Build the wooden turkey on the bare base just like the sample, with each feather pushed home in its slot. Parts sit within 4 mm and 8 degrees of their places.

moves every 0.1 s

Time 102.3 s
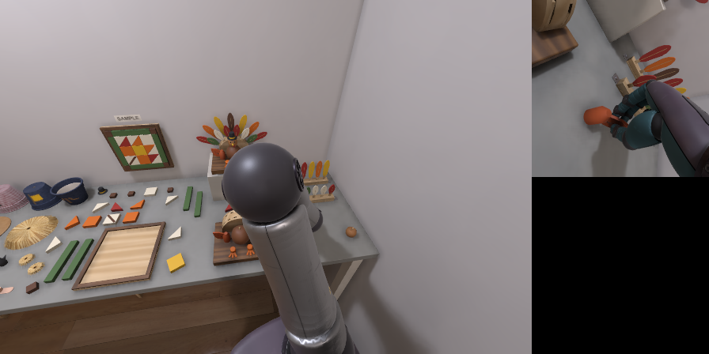C540 R526660374529594521465490593001t515538624i524553625m506554625r490540562l479540556e495542296 E480540

R501478499r500500497l500500498
R501475499
R500475499r500501497l500500498
R500481499
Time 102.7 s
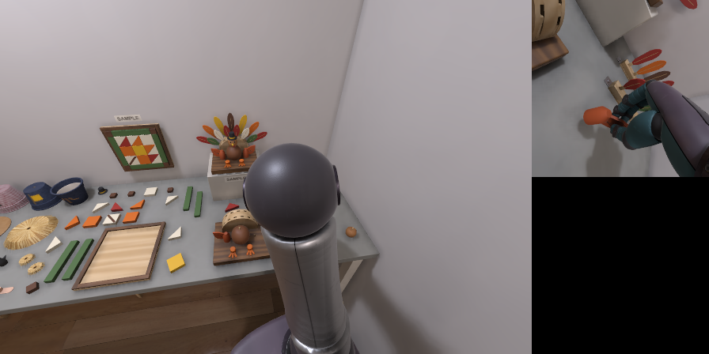C540 R526653374529594521464490593001t515538624i524553625m506553625r490540559l478540553e503538287 E480540

hold
R501495500r500501498l500501499
hold
hold
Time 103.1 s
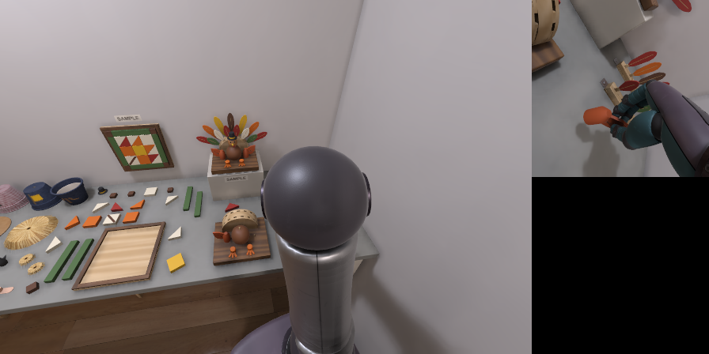C540 R526650374529594521465490593001t515538624i524553625m506553625r490541557l478541552e507536284 E480540

Rr500502499l500501499
R496499501
R488498504500501500500
R475496508500503499500
R461494511500505499500
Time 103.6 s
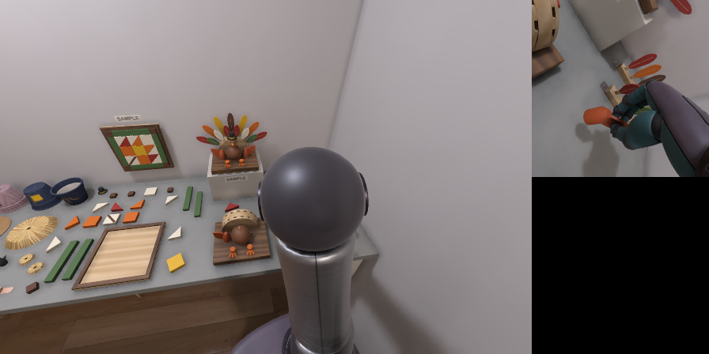C540 R523649375529593520465490593001t515538624i524553625m506553625r490543556l478542551e505537284 E480540

R451493507500506499500
R447492498500507500500
R449492486500507500500
R455491473501507500500
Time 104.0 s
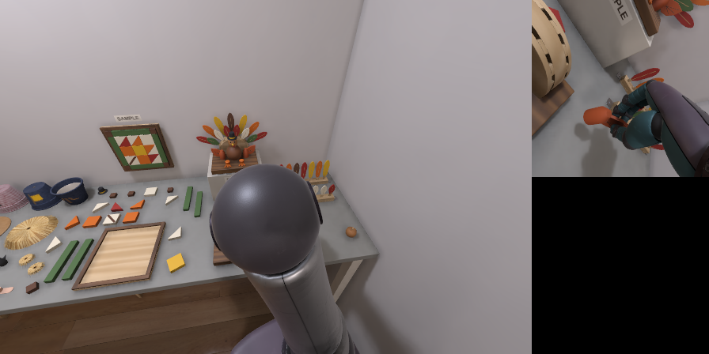C540 R508647375531593518472491596001t515538624i524553625m506553625r490543556l478542551e494539278 E480540

R460492464501506499500
R465496459501506499500
R470500459500505500500
R477507469500504500500
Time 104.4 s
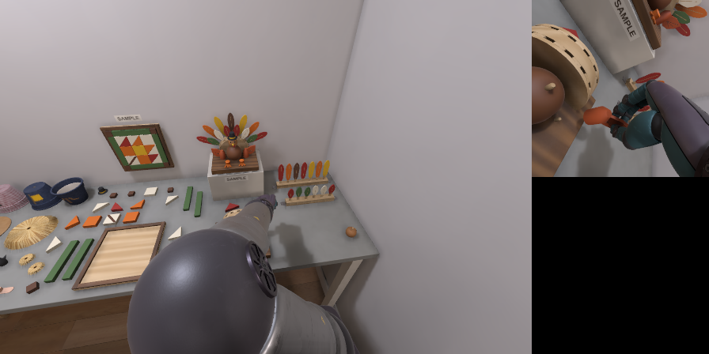C540 R496646364533593517479490597001t515538624i524553625m506553625r490543556l478542551e484543261 E480540

R486514480
R493513491
R498509496
hold
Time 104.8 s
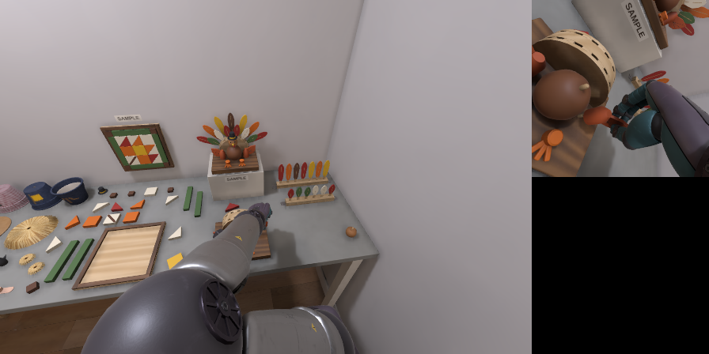C540 R492650359534593516481490598001t515538624i524553625m506553625r490543556l478542551e479546257 E480540

hold
hold
R498501501
R495503502
R495504502
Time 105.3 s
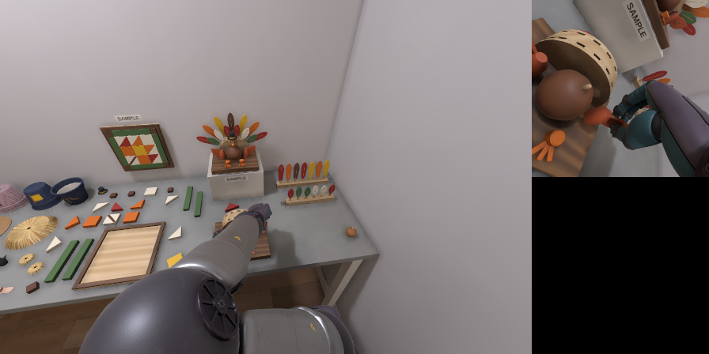C540 R491650359534593516481490598001t515538624i524553625m506553625r490543556l478542551e478546257 E480540

R497504502
R500503501
R501503500
R501504500
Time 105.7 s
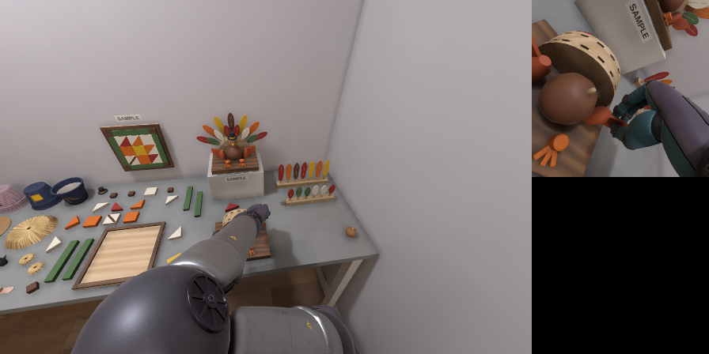C540 R491651359534593516481490598001t515538624i524553625m506553625r490543556l478542551e476547258 E480540

R501505499
R501507499
R502508499
R501509500
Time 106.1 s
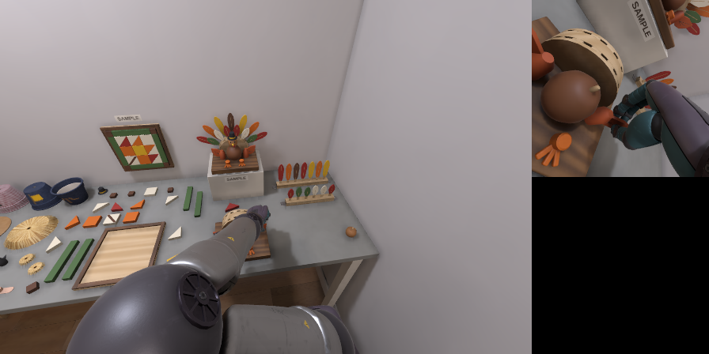C540 R491653359534593516481491598001t514538624i524553625m506554625r490543556l478542551e474549259 E480540

R501508500m500494497
hold
hold
hold
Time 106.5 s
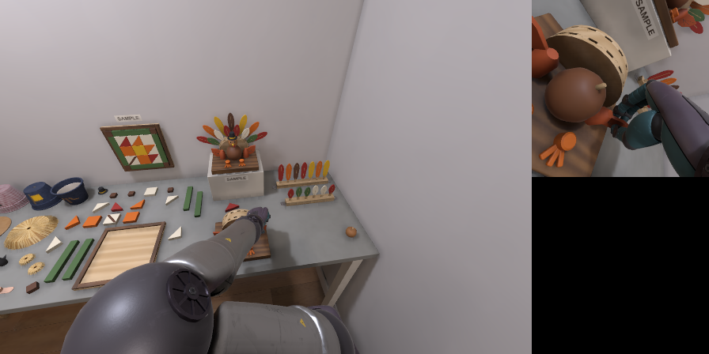C540 R491655359534593516481490598001t514538624i524553625m506554625r490543556l478542551e472550260 E480540

Rt501508498i499496499m500496498
Rt500503499i500499499m500499499
Rt500499500i500501500m500501500
Rt500497500i500503500m500503500
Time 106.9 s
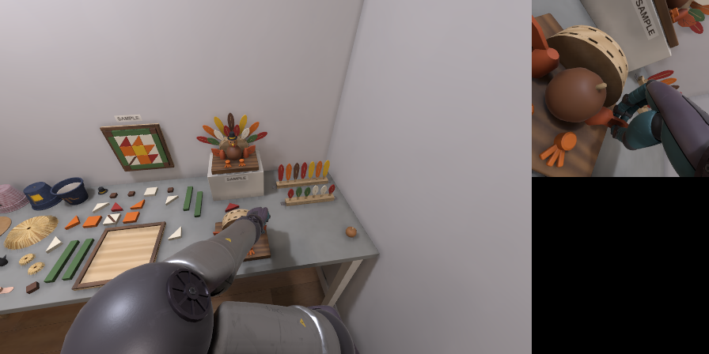C540 R491655359534593516481490598003t514536624i524554625m506555625r490543556l478542551e472550260 E480540

Rt500496500i500504500m500504500
Rm500503500
R501499500t501500500i500504500m500503500r500499502l500499501
Rt501500500m500502500r500498506l501497503
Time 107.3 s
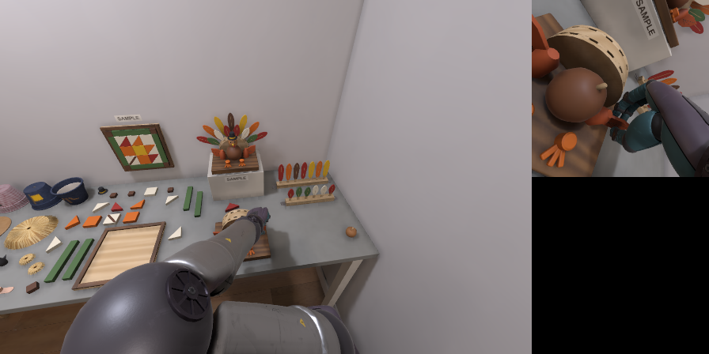C540 R491655359534593516481490598010t514534624i524559625m506559625r490542557l478542551e472550260 E480540

Rm500502500r500499504l501498506
Rr500497504l501499504
Rr500498504l500500502
Rl500500502
